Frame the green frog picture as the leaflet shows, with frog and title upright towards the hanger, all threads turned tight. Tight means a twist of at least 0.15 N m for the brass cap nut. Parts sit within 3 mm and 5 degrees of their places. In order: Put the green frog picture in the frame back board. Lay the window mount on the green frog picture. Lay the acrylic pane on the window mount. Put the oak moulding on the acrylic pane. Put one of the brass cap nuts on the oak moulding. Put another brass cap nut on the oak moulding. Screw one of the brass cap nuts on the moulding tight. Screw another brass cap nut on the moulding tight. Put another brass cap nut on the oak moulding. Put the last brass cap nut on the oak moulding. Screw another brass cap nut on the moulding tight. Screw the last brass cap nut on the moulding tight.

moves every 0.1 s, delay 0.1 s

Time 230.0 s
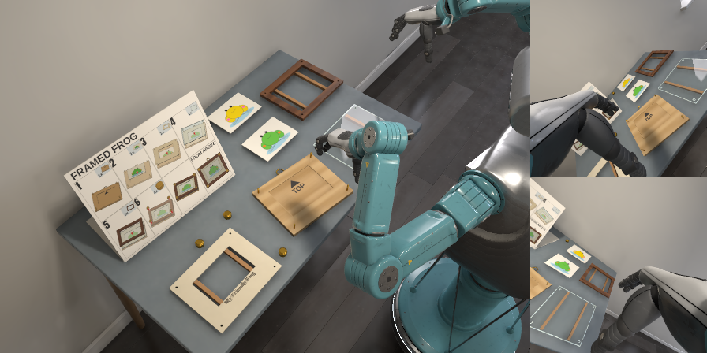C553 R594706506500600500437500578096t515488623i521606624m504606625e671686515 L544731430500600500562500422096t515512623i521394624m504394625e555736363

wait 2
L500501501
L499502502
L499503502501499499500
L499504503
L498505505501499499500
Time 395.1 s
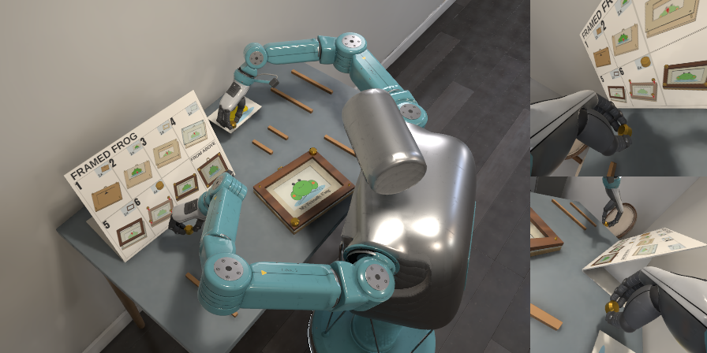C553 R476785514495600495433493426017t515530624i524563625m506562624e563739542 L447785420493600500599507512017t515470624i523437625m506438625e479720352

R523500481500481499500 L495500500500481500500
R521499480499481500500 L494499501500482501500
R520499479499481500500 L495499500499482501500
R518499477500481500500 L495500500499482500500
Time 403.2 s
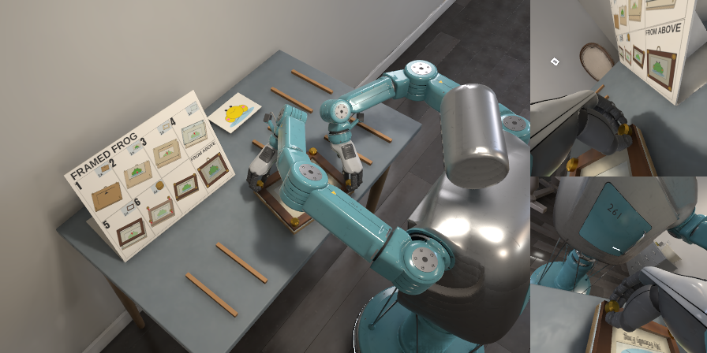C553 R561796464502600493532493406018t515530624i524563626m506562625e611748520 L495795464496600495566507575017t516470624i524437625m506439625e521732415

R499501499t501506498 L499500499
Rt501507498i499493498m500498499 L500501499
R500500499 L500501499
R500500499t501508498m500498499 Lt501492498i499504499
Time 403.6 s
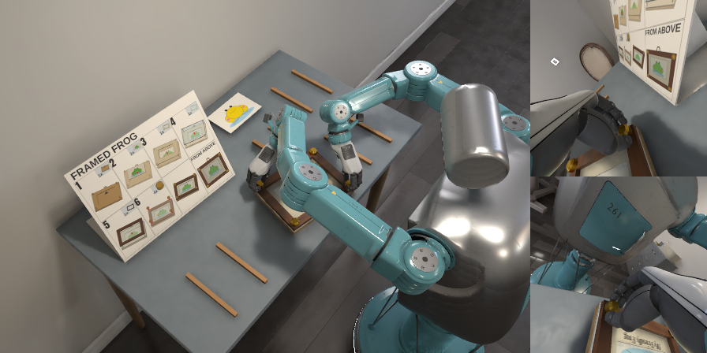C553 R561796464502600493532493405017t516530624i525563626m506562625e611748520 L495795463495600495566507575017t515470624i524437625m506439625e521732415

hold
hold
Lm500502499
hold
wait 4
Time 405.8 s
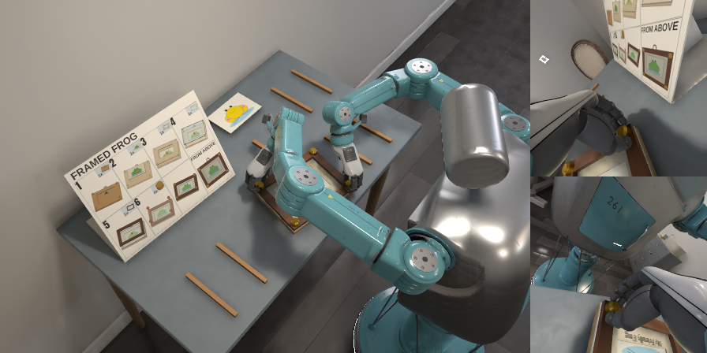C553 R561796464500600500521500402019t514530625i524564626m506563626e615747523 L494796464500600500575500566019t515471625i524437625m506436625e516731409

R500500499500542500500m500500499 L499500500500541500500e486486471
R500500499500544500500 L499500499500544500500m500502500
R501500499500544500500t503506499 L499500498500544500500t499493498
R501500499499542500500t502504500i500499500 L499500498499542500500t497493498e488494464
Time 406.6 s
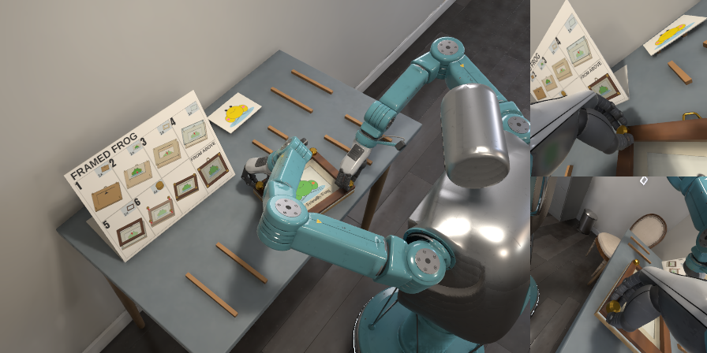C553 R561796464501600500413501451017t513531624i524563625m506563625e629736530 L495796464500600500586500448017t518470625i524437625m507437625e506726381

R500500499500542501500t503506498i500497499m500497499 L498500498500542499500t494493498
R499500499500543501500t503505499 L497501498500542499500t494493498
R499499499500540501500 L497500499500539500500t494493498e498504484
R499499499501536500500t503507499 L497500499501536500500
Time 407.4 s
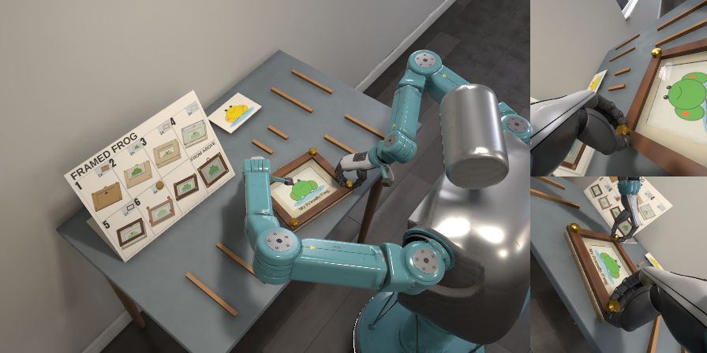C553 R561796464500600499419500559017t515531624i524564625m506563625e607740518 L494796463500600499490499401018t513469624i524437625m506436626e504736371

R499500500501541499500i499496499e469472466 L499500500501542499500t498493498
R500499500501537499500t501505499e475469466 L500500501501538499500m500505498
R500499501501529500500t501504499i500498499e484472473 L500499501501530500500t498497498i499497500m500502498
R500498501501516500500t500501500i500499500m500499500 L500498501500516500500t499504499i499491500m500496499
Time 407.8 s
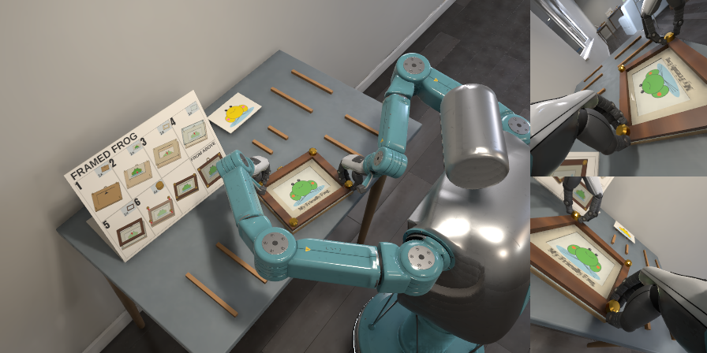C553 R561796463500600499456501590018t514530624i524563625m506562625e597728505 L494796463500600500444500417018t513469624i524437625m506436626e504744381

R500498501500503500500t501500500i500501500m500501500 L501498501500502500500t499505499i499490500m500494499
R500499501500487500500t500499500i500502500m500502500e507493507 L501499501500488500500t500506499i500495500m500494499
R500499500500474500500i500503500m500503500 L500500500500475500500t501505500m500496500
R499499500500465500500t500499499i500504500m500503500 L500500500500465500500t502504501
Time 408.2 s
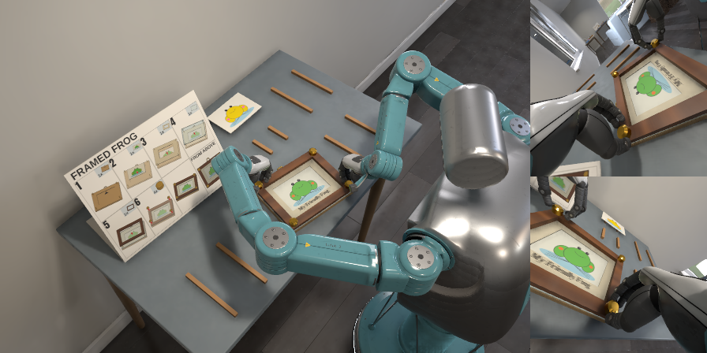C553 R561796464500600500447500585022t514528625i524565625m506564625e599725507 L494796463500600500453500412032t513475623i523428626m506429624e504742377

R500500500500459500500t500495499i500506500m500507500e526492526 L500500500500459500500m500500501
R501500500500459500500 L500500500500459500500
R501500500500462500500t501496500 L501499500501462500500
R500500500499463500500 L501500501501463500500t501500500e501487497
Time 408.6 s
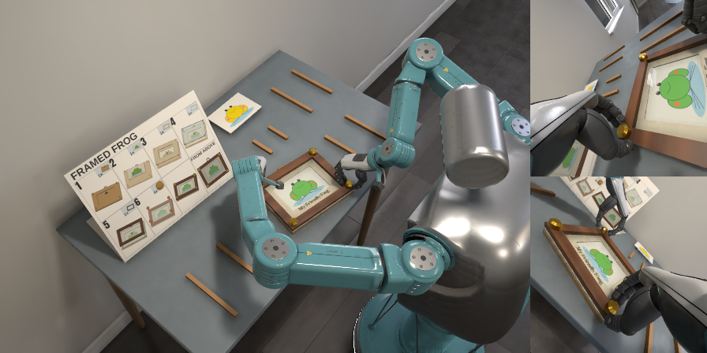C553 R561796464500600501411500546032t514524624i524571625m506570625e611723517 L494796463499600499504499400034t514478624i523428626m506429625e504735369

R500500500499463500500e532499522 L500500500500463499500e500497502
R500500501499462500500 L500500500500461499500
R500500500499459500500e528494514 L500499501501458500500
R500500501499460500500 L499499501501459501500
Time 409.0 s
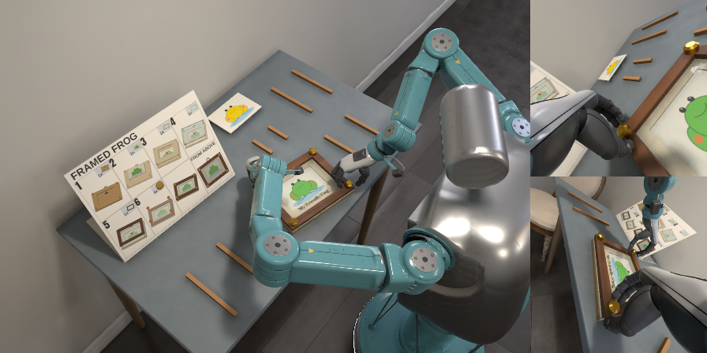C553 R561796464501600500400501491034t515522624i524571625m506571625e624722525 L494796463501600500557499418034t515478624i523428626m506429625e504733372

R500500500499466500500 L499500500500465501500
R499500500499472500500e502478493 L500500500500471500500e501500513
R499499500500474500500 L500500500500473500500
R498499501500474500500e500505502 L500500500499474500500e505497525
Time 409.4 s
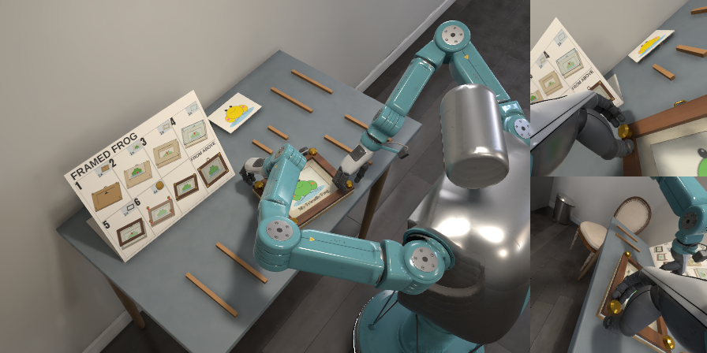C553 R561796464501600500417500445034t515522624i524571625m506571625e626714523 L494796463500600501590500455034t515478624i523428626m506429625e505733381

R499500501500474500500e503533514 L500500501499474500500
R500501500500474500500e500545514 L500500501500474500500
R500500500500469500500 L500501500500470500500e508500528
R500500500500462500500 L500501500499463500500
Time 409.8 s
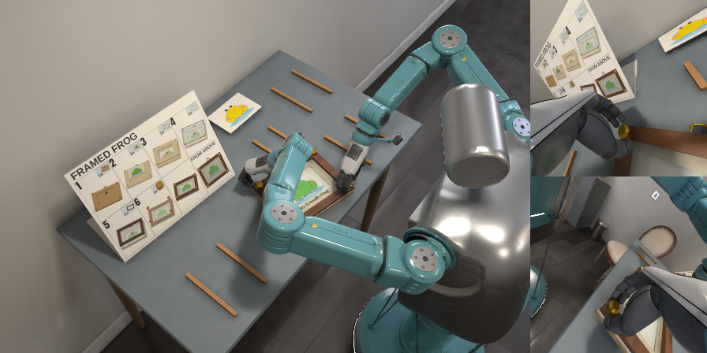C553 R561796464501600500444501417034t515522624i524571625m506571625e625730528 L494796463500600501600500494034t515478624i523428626m506429625e508733392

R500500500500457500500 L500499501500458500500e515502538
R501500500500455500500 L501500500500456500500
R500500499500459501500t500504500i500496500m500496500 L500500499500459501500t500496500i500505500m500505500e517505533
R500501499500465500500 L500501500499466500500
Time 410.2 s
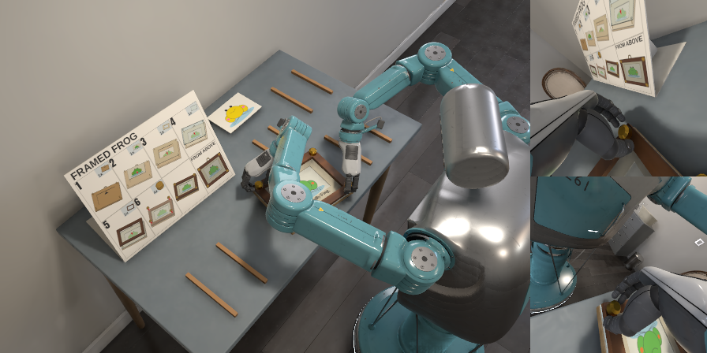C553 R561796464500600500505500400033t515523624i524571625m506571625e615739523 L494796463500600500584499554034t515478624i523428626m506429625e515735407

R500501500500476500500t500504500i500496500m500496500 L500499501500477500500i500506500m500505500
R500501500500489500500t500503500i500496500m500496500 L500501500500490500500t500497500i500505500m500505500
R500501500t500503500i500496500m500496500 Lt500497500
R500501500t500503500 L500501500t500497500
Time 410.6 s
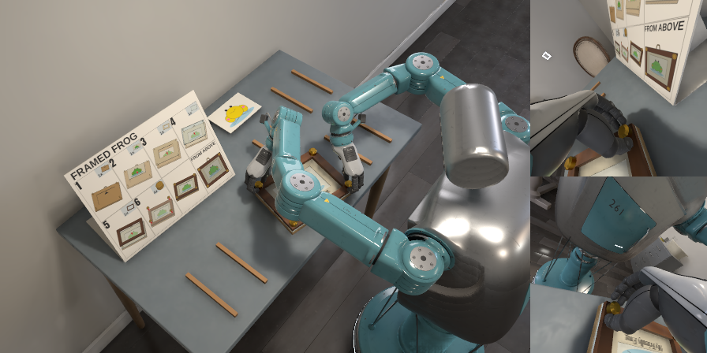C553 R561796464500600499533499406023t515527624i524565625m506565625e610741520 L494796463500600500565500576022t515473624i523436626m506436625e518736412

R500501500501501500500t500501500i499500500m500501500 Lt500501500
Rt500503499i499499499m500499499 Lt500496499i500503499m500503499
Rt500505499i499498499m500497499 L500500500t501489497i500506498m500505498
Lt501485496i499508498m500507497
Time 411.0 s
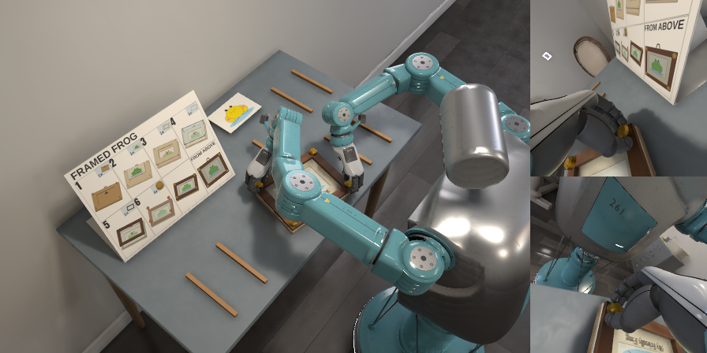C553 R561796464500600500532500405019t515530624i523563624m506564625e610741520 L494796463500600500566500575018t516471624i524438625m507438625e518736412

Rt500505499i500498500 Li499507498
R500500500500506500500t500507498i500497500m500496499 L500499500500507500500i499508498m499507497
R500500500500518500500t501508498m500495499e513495509 L500499500500518500500i499507498
R500500500500530500500i500497499m500495498 L500500500500529500500t501488497
R500500500500538500500t501509498i499496499m500494498 L500500500500538500500t500489497i499506498m500506498
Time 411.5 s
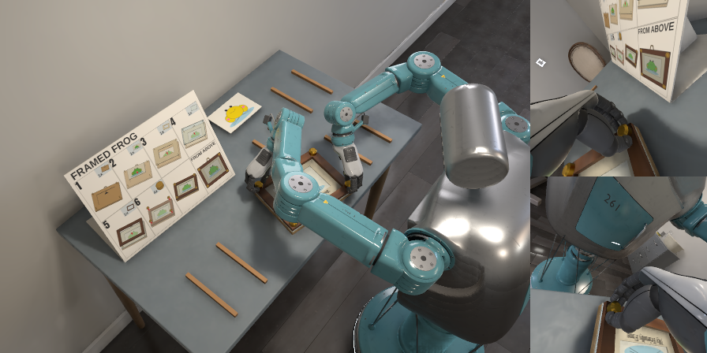C553 R561796464500600500515500401017t515530624i524562625m507564625e616739523 L494796464500600500578500562017t516471624i524439625m506439625e515734407

R500500501500543500500t501510498m499493498e528483516 L500500500500543500500t500490497m500505498e485487467
R499500501500545501500t501511497i499495499m499493498 L500500500500544500500t500491498i499505499
R499500501500541501500t501512496i499494498m499492497e519468505 L500500500500540500500m500504499
R499500501500534500500t500510497e509463497 L500500500500534500500t500492498
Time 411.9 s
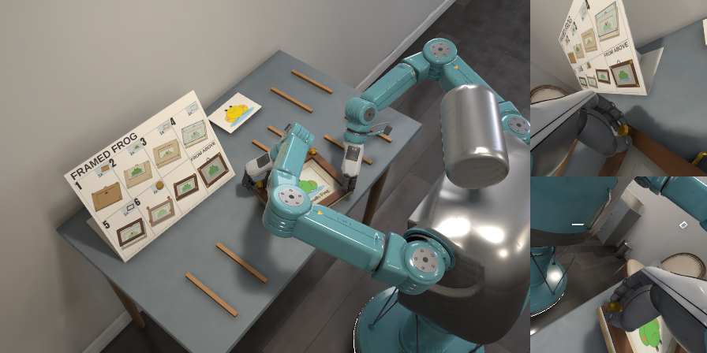C553 R561796463500600500447500415016t516532624i523562625m506564625e626730528 L494796463499600500600501497017t516471624i524438626m506438625e508730392

R499500502500530500500t500509497i499495498m500493497e503460491 L500500500500529499500i499505498
R499500502500528500500m500494498e499461487 L500500500500527499500t500495499i499504499m500503499
R500500502500527500500t500509498 L500500500500527500500t500496499i499503499
R501500501501526500500t500510497 L500500500500526500500
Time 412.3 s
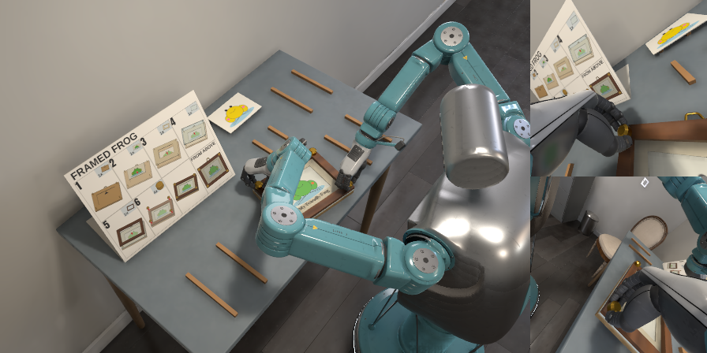C553 R561796464501600500420500440017t516531624i523562625m506563625e626715524 L494796463500600500592500460018t516471624i524438626m506438625e506730382

R500500501501527500500m500493497 L500500500500526499500t499496499
R500500501500533500500 L501500500500533499500e497502476
R500500502500540500500 L501501500500540500500t499495499i500504499
R500499501501542500500e475506488 L501501499500541500500
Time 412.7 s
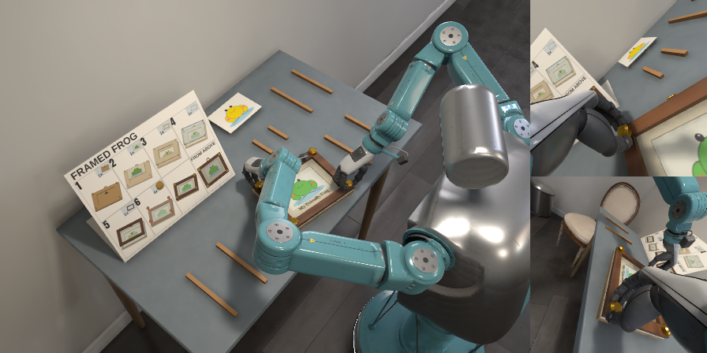C553 R561796463501600499402501482016t516531624i523562625m507564625e622721524 L494796464500600500564500423018t516471624i523438626m506438625e504732372

R500499501501540500500t501510497i500494499 L500500499500538499500
R500499501501538501500 L500500499500537499500
R500499501500537500500e470501476 L500501500500537500500
R500500500500538500500 L500500500500538501500e498524507
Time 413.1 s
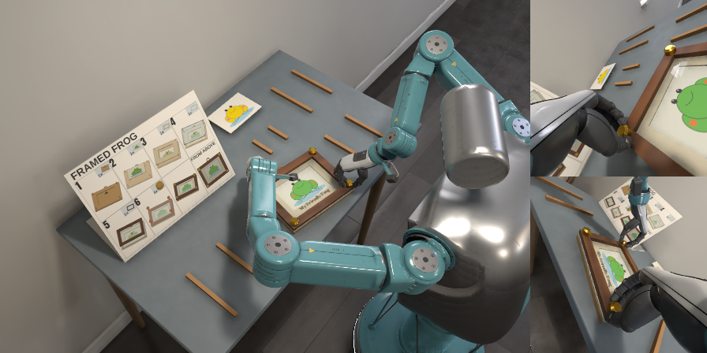C553 R561796464500600500408500540016t516531624i524561625m507564625e610722516 L494796464501600500512500401018t515471624i524438626m506438625e504736369

R500499500501540500500t500507498i499497499m499494498 L500500500500541500500
R500499500501541499500t500505499i499498499m499495499 L500500500500542500500
R501500500500537499500e479506477 L500500499500538500500t499496499
R501499500500529500500t500504499m500497499 L500500500500530500500t499497499i499503499m500502499
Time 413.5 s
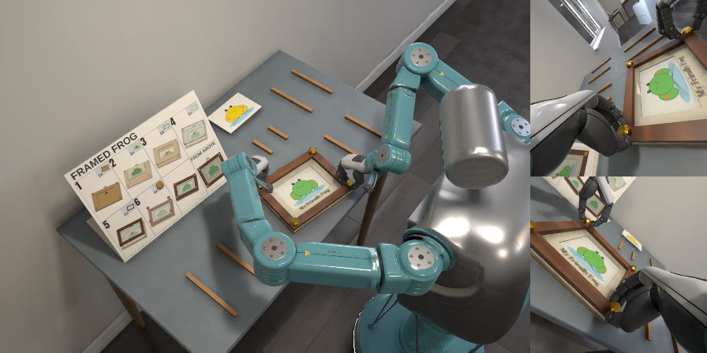C553 R561796464500600500447500585017t516530624i524562625m506564625e599724505 L494796464500600500454500411018t516471624i524438626m506438625e504744379

R501499500500516500500t500502499i500499500m500499499 L500499500500516500500t500499500i500501500m500501500
R501499499500502500500t500499500i501500500m500501500 L500499499500502501500t500501500i500499500m500499500
R501498499500486500500t500499500i500501500m500501500 L500499499500487501500t500501500i500499500m500498500
R501499500500474500500t500498500i500502500m500502500 L500499500500475501500t500502500i500498500m500498500
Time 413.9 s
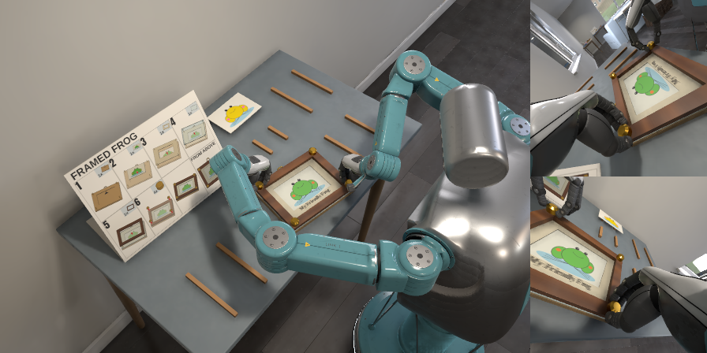C553 R561796464500600500457500590020t516529624i525563625m506565626e598725504 L494796464500600500443500417021t515472624i524436626m506436626e504745380

R500500500500464500500t500497500i499502500m500502500e520492521 L500500500500465500500t500503500i500497500m500498500e497487472
R500500500500459500500t500494500i500507500m500506500 L500500500500459500500t500506500i500492500m500493500
R500499500500459500500i500507500 L500499500500459500500t500504500
R500500500500462500500i500505500e530496527 L501499500501461500500i500496499
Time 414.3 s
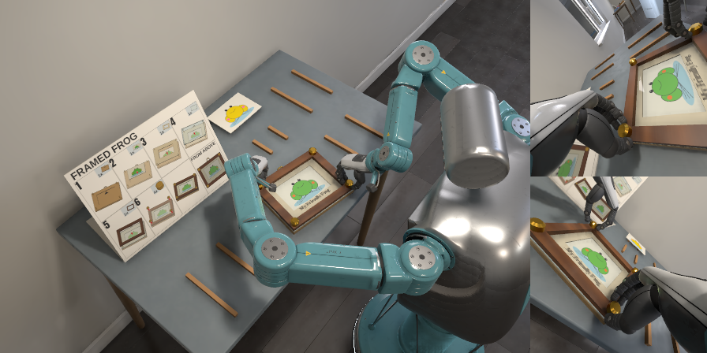C553 R561796464500600500415500553031t516524624i524570625m506570626e608722514 L494796463500600499497499400032t515477624i524429626m506430626e504738370

R500500501499463500500 L501500500501463500500
R500500500499463500500t499499501 L500500500500463499500e500496502
R500500500499462500500e529497517 L500500501500461500500
R500500501500459500500 L499500501501458500500
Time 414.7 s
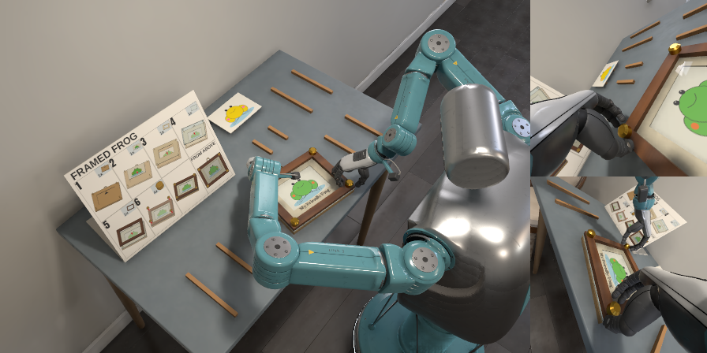C553 R561796464501600500400501506034t515522624i524571625m506572626e621721523 L494796463501600499544499410034t515477624i524429625m506429626e504734370

R501500501500460500500 L499498501501459501500
R500500500499467500500e510486501 L500500500500466500500
R499500500499473500500e502478492 L500500500500472500500
R499499500500475500500e499482492 L500500500500475500500
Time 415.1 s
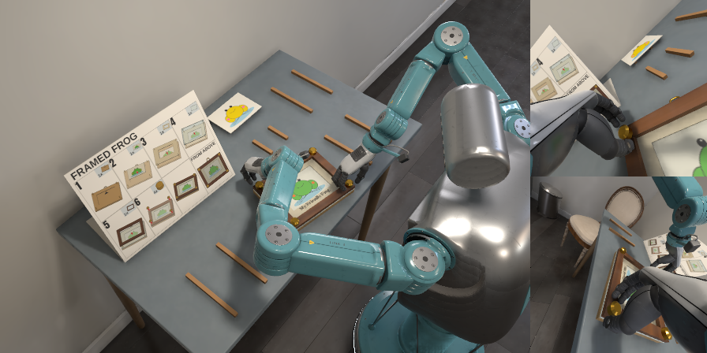C553 R561796464501600500414501449034t515522625i524571625m506572626e626715523 L494796464500600500587500450034t515477624i524428625m506429626e505733379

R499499501500475500500e501506503 L500500500500475500500e502501513
R498500501500475500500e504532515 L500501500500475500500
R500500500500474500500 L500500501499474501500
R501501500500470500500 L501500500499471500500e508498528
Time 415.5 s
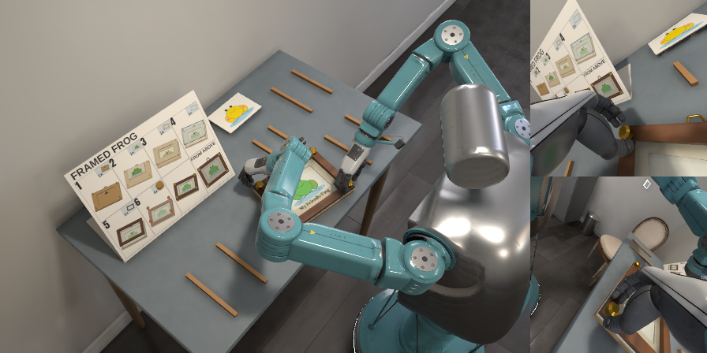C553 R561796464500600501438501421034t515522625i524571625m506572626e626724527 L494796464500600500599500487034t515477624i524428625m506429626e507735388

R500500500500463500500 L500499500500464500500e512495533
R500500500499458500500 L500500500500459500500
R500500500499456500500 L500501501500456500500
R500501499500458500500t500506500i500495500m500495500 L500501500499458500500t500495500i500503500m500505499e518504534
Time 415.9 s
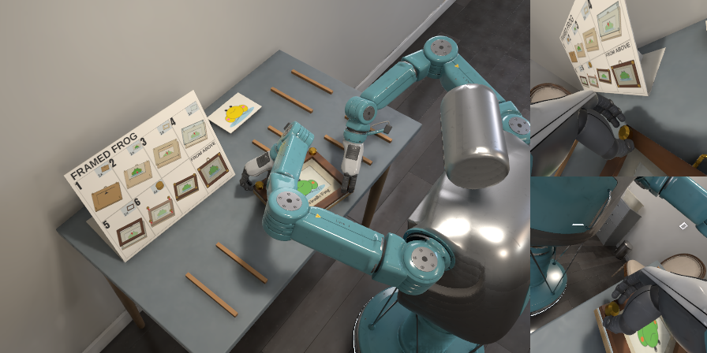C553 R561796464500600500485500401034t515522625i524571625m506572626e619737525 L494796463500600501593499537034t515477624i524428625m506429626e512736403

R500500499501463500500t500507500m500494500 L501500500499465500500i500509500m500506499
R500500500501473500500t500507500i500495500m500494500 L500499500500474501500t500495500i500504500
R500502500500487500500t500501499i500495500m500495499 L500501500500487501500t500496500i500504500m500505500
Rt500505498i499499499m500499499 L500501500t500501500i500499500m500499500
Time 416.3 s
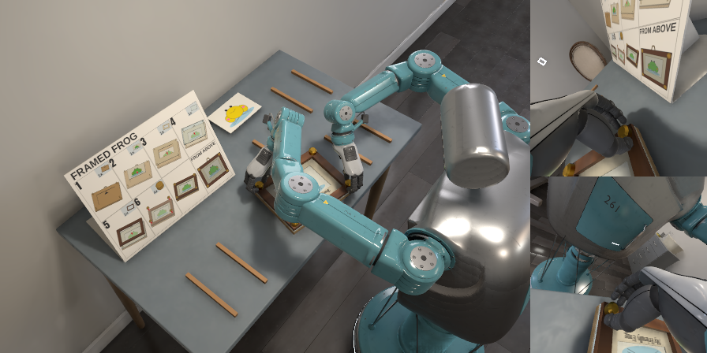C553 R561796464501600500532499405024t515527625i524566625m506565626e610741520 L494796464500600500566500575024t515473624i524434625m506434625e518737412

Rt501510497i499498499m500498498 Lt500496499i499502500m500501500
R500500499501505500500t501516496i499496499m500496498 L499501500500505500500t501491498i499504499m500502499
R500500499501516500500t501516496i499495499 L499500500500516500500t501486496i499506498m500506498
R501500499501527500500t501514496i499495499m500495499e520492514 L500499499500528500500i499505498
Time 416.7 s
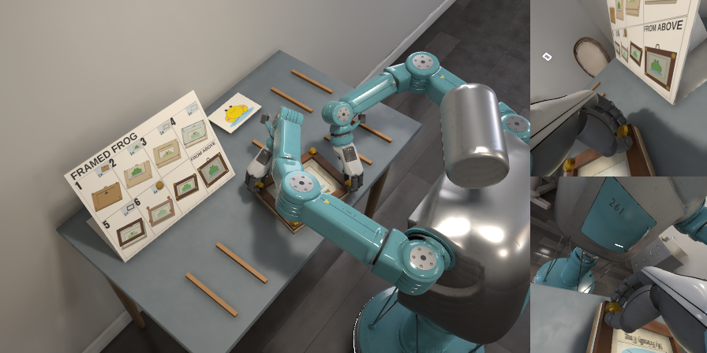C553 R561796464500600500527500404018t515530624i523563625m506563624e612740521 L494796464500600500570500572019t515470624i523437625m506436625e516737410

R501500499500537500500t502514496i499495499m500494499 L499499499500537500500t501487496i499506499m500506498e485487472
R500500500500543500500m500494498 L499499499500543500500
R500500500500545501500e527475512 L499499498500545500500
R500500500500542501500 L499500498500542500500t500487496
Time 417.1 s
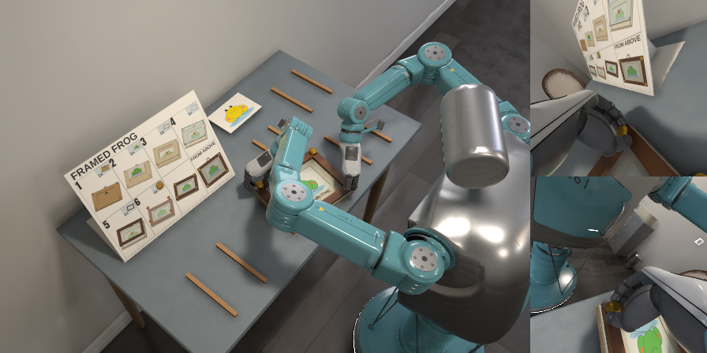C553 R561796464500600501463501407017t515531624i523563625m506563624e624733527 L495796464500600500599500515017t517470624i523438625m507437624e510732396

R500500499500535500500e511462497 L499499499500535500500e490495469
R500500500499529500500e503459490 L498499499500530500500
R500500500499527500500e501470491 L498500499500528500500
R501500499500528499500t502513496m499495498e502493498 L498500499500528500500e496501484
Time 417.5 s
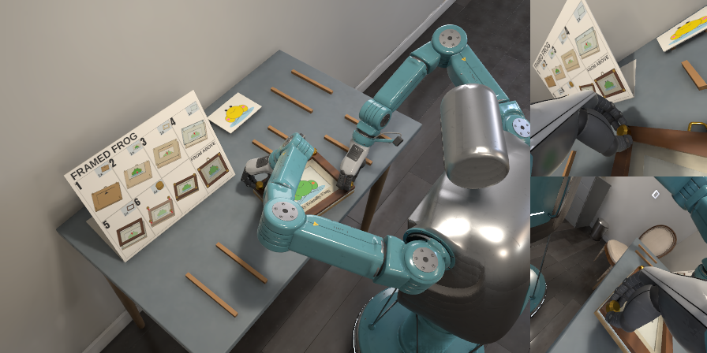C553 R561796464500600500428500430017t515531624i523563625m506563624e626718525 L495796464500600500596500473017t517470624i523438625m507438624e506731385

R501500499500528499500e502515506 L498500499500529500500
R500500499500530500500t502512497e499523507 L498499499500530500500
R499500500500536500500 L498500499500535500500t498486496i500504498m500504498
R499500500500541500500 L499500499500541500500
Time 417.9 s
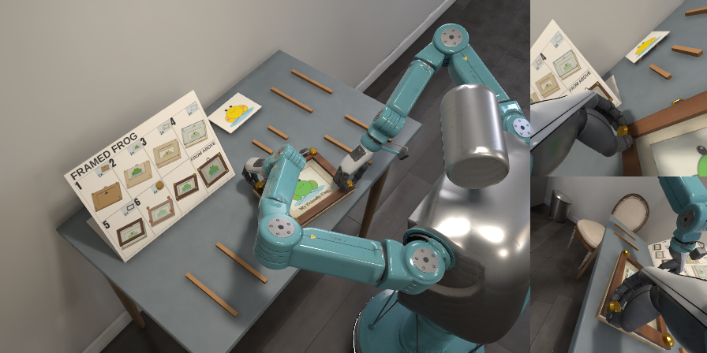C553 R561796464501600500403501474017t515531624i523563625m506563624e625724527 L495796464500600500570500429017t516470624i523438625m507438624e505731375

R499500500500542500500 L498500499500542500500
R499500500500540500500e469503482 L498500499500539500500
R499499500501538500500t502511497i500496499m500496499 L498500500501538500500
R499499500501538500500 L498500500501538500500
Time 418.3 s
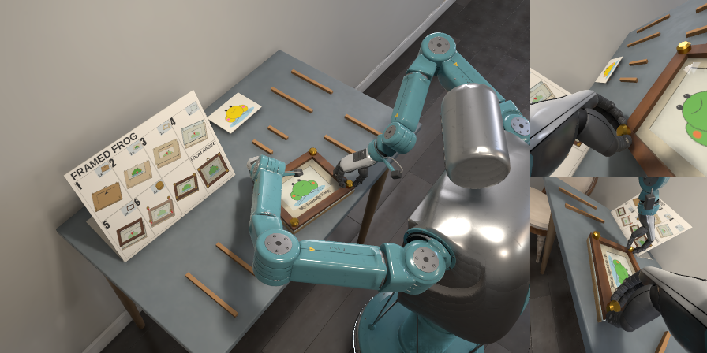C553 R561796464500600499403500526017t515531624i523563625m506563624e613727520 L495796463500600499526499403017t516470624i524438624m507437624e504735369

R499500501500539500500t502510497 L498499500501538500500e498523508
R500500501500541499500e470499471 L499499501500541500500
R500499501501542499500t502509498i499497499 L499500501500543500500
R500499501501538499500e477503474 L499499501501538499500
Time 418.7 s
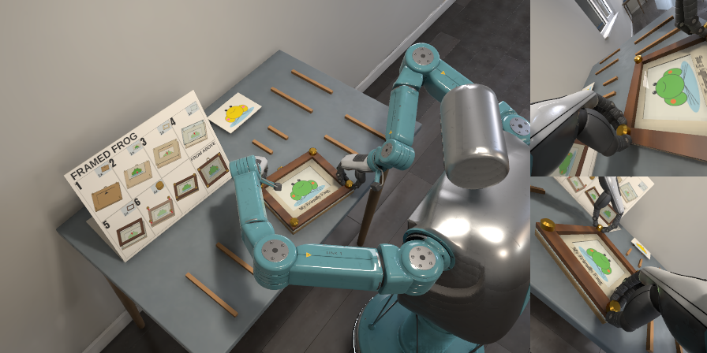C553 R561796464499600499440500580017t515531624i524563625m506563624e601728509 L494796463500600499460499408017t516469624i524437624m507437624e504743376

R500500500501530499500e484498481 L500499501501530499500
R500499500501516500500m501497499 L500499501501517500500
Rt502508498
hold
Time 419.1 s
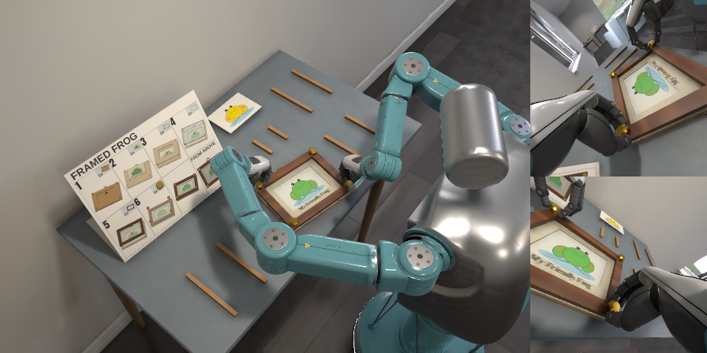C553 R561796464500600500465500594018t515531624i523563625m506563625e596727504 L494796463501600500437501423017t515469624i524438624m507436624e505745382

Ri500497499
Rt501507498
Rm500497499
hold
R499499501
Rt501508498i499497499
Rt501509498
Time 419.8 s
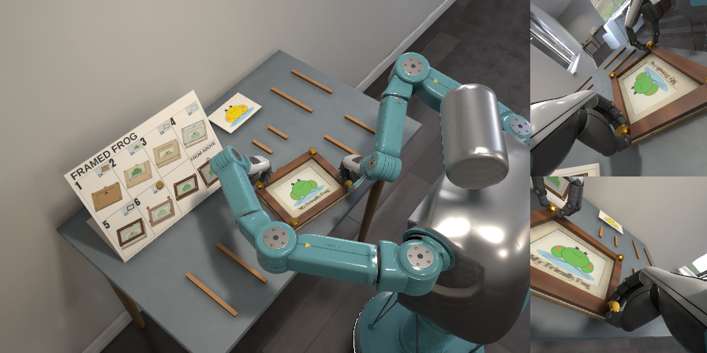C553 R561796464500600500464500593018t516530624i524563625m506563625e596727504 L494796463500600500437500423017t515469624i524438624m507436624e505745382

Rt501511497i499496499m500495498
Rt501510497 Lt500488497i499505499
R500498500t501505499i500498499m500498499 Lt500494498i499502499m500503499
Rt500499500i500501500m500501500 L500498500t500500499i500499500m500499500
R500498500500493500500t500499500i500501500m500501500 L500498500500492500500t500501500
R500498500500481500500t500498500i500502500m500502500 L500499500500480500500t500501500i500498500m500498500
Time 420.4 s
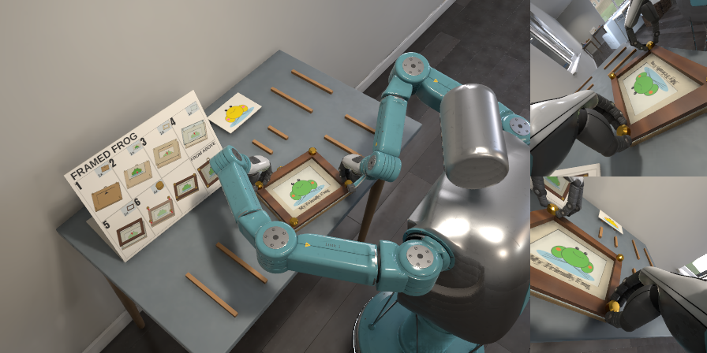C553 R561796464500600500463500593020t515529625i524564625m507564625e597727504 L494796464500600500438500422020t515471623i524437624m507435625e505745381

R501499500500469500500t500498500i500502500m500502500e517491518 L500499500500469500500t500501500i500498500m500498500
R501500500499461500500t500497500i500503500m500504500 L500500500500461500500t500503500i500497500m500497500
R500500500499459500500t500495500i500505500m500505500 L500500500500459500500t500505500i500495500m500496500
R500500500500461500500m500505500e530496526 L501500500500461500500i500495501m500496501e500479485
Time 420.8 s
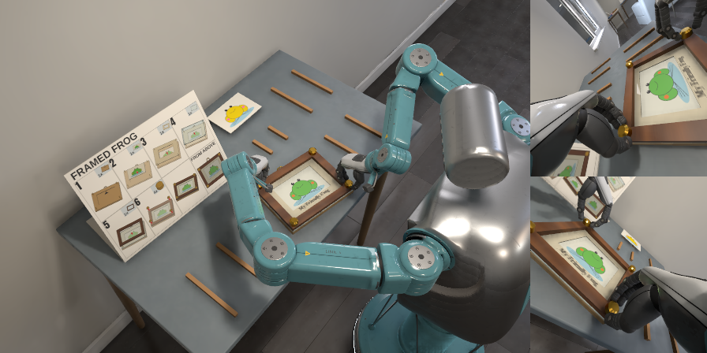C553 R561796464500600500419500559028t515525625i524568625m507568625e607724514 L494796464500600500489500401027t515474624i524433624m507432625e503740370

R500500500500462500500 L500500500500462500500t500503501
R501500500500462500500 L500500499500462500500e500493498
R501501501500462500500e532498521 L500500500501461500500i500499500
R500501501499459499500 L499500500501458500500
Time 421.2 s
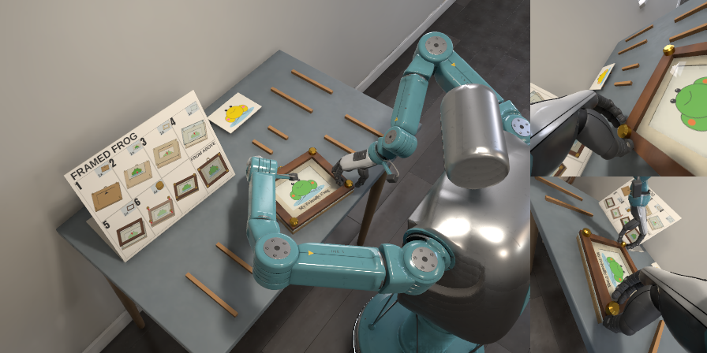C553 R561796464500600501400500505033t515523625i524571625m507571625e620723523 L494796463500600499545499411033t515477625i524429625m507429626e504735370

R500500500499458499500 L500498501501457500500
R500500500499463500500e514485502 L500500501501462500500
R499500500499469500500e505477494 L499500501500469500500e501500514
R499499500500472500500 L500500499499472500500
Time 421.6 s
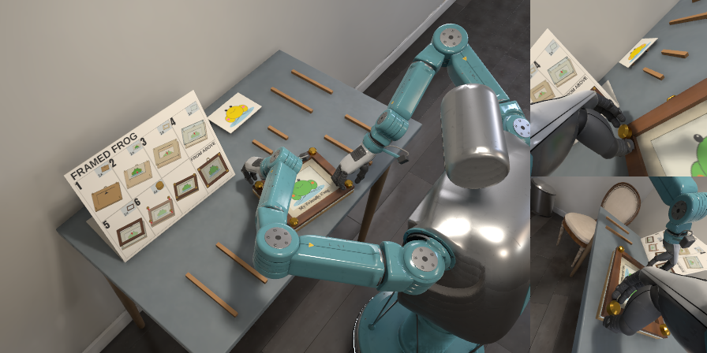C553 R561796464501600500413501451033t515523625i524571625m507571625e626717525 L494796464500600501585500448033t515477625i524429625m507429626e504735378

R499499501500474500500e501503502 L500500500499472500500
R499500501500473500500e501530511 L500500501500472500500
R500501500500472500500e500543513 L500501501500473500500
R500501500500469500500 L500501500499470500500e508497528
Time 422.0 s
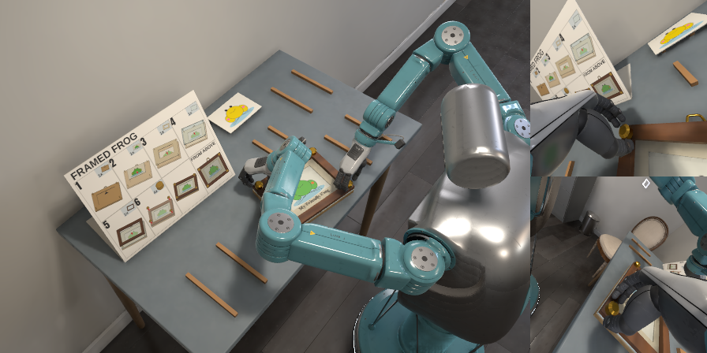C553 R561796464500600501439501421033t515523625i524571625m507571625e626726527 L494796464500600501599500487033t515477625i524429625m507429626e506735388

R500500500500462500500 L501500500499463500500
R501500499499457500500 L501499501500458501500e515501537
R500500500499455500500 L500500500500456501500e517502537
R500500500500458500500t500507500i500496501m500496501 L500500500500459500500t500494500i500505500m499506500e518500534
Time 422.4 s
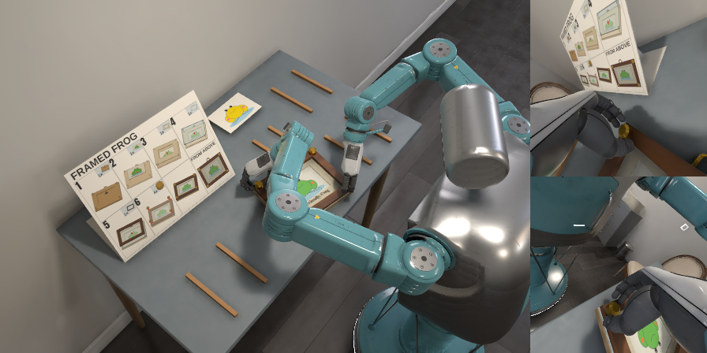C553 R561796464500600500486500401033t515523625i524571625m507571625e618738525 L494796464500600500592500538033t515477625i524429625m507429626e513735403

R500500499501464500500 L500501500500465500500
R500500500501475501500t500506500i500495500m500495500 L500500500500475500500t500494500i500505500m500506500
R500502500500488500500t500501500i500495500m500494500 L501501500499488500500t500496500i500505500m500504500
Rt500504499i500497499m500498499 L500501500t500497499i500501500m500502499
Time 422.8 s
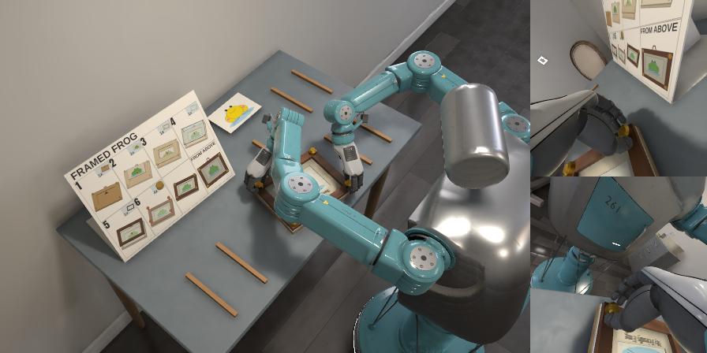C553 R561796464500600500532500405023t516528625i524566626m507567626e611741520 L494796464500600500566500575022t515472625i524434625m506436626e518737412

Rt500509497i499496498m500497498 Lt501492497i499502499m500503498
R499500499501506500500t500512496i499496498m500498498 L499501500500507500500t501493498i499501499
R500500499500518500500t500511497 L499500500500518500500t501491498i499502499m500503499
R500500499500529501500t500511497m499497499 L499499499501529500500t501487497i499505499m500505498e487488478
